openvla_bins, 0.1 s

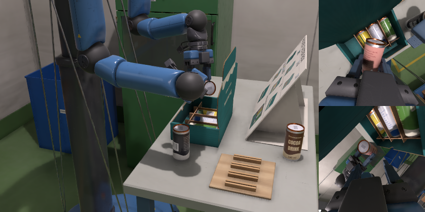R 109 -65 1133, 13 -6 99, -56 82 13, 66. L 144 -73 1245, 8 99 13, -89 12 -44, 49. Base. Camera 1447, -2 -91 -42

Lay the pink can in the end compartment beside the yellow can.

127 128 128 135 129 142 179 130 128 130 132 115 124 123 128 128 128
